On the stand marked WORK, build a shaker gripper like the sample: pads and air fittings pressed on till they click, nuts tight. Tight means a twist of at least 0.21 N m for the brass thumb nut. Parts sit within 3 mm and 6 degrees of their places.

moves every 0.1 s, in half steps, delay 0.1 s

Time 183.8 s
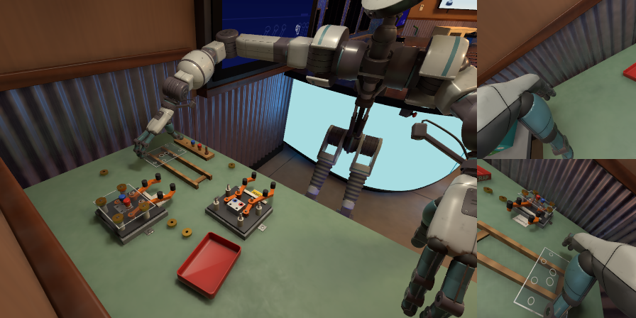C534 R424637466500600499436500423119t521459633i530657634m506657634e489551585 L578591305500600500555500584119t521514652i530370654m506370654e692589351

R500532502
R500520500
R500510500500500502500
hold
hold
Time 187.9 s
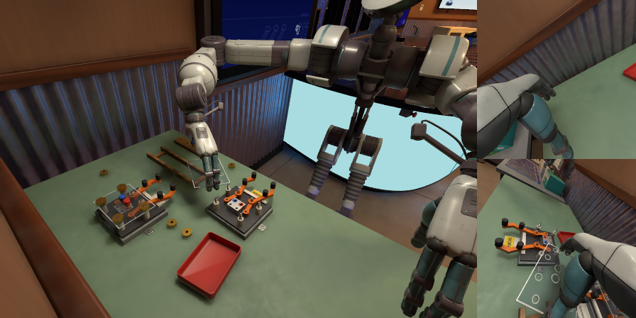C534 R479624412499600499535500406119t522472644i530643646m506643647e474553547 L578591305500600500555500584119t521514652i530370654m506370654e692589351

R568486432500462500500
R570488432500456500500
R565496435498458500500e496504403
R559510440498466500500
R543522459500478500500
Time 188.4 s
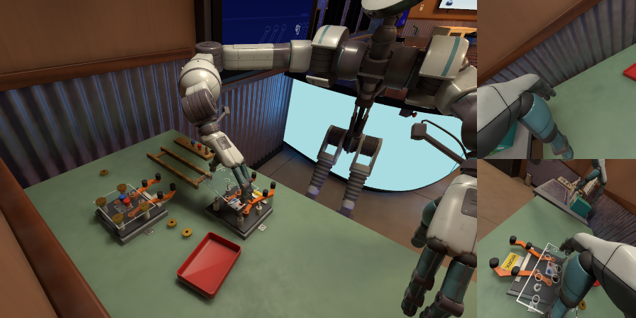C534 R499622392499600498570499428119t521472644i530643646m506643647e471556518 L578591305500600500555500584119t521514652i530370654m506370654e692589351

R521534482500486498500t499510503i500484506
R504526499500492500500
R499514504500496500500
hold
R500498500
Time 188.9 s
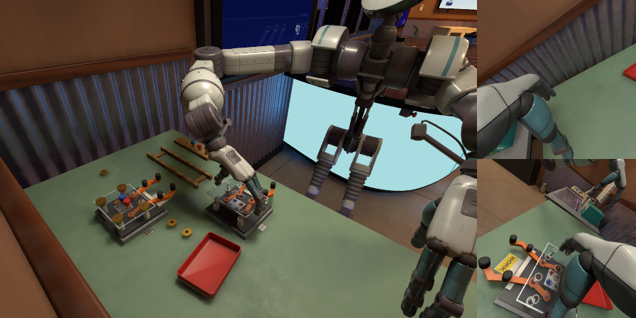C534 R504628388500600499577499436119t522472644i530643646m506643647e472559513 L578591305500600500555500584119t521514652i530370654m506370654e692589351

Rt497509503
hold
hold
R498500500505500495500
R498502500508502492500
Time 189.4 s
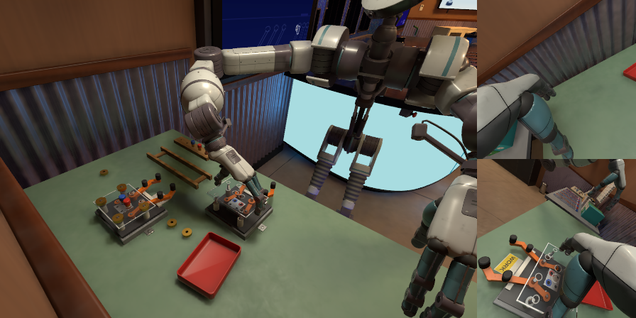C534 R504628388500600499577499436119t521472644i530643646m506643647e472559513 L578591305500600500555500584119t521514652i530370654m506370654e692589351

hold
R500504498502500499500
R502504500
hold
R500504500t498508503i499483506m501491502
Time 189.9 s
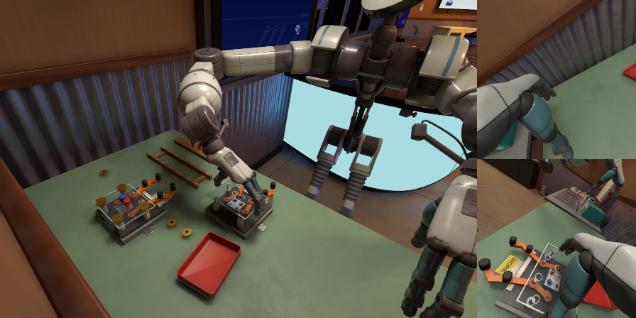C534 R504629388504600503576499436119t521472644i530643646m506643647e472560511 L578591305500600500555500584119t521514652i530370654m506370654e692589351

R500506500
R500508500
R500508500
R500508500
R500510500
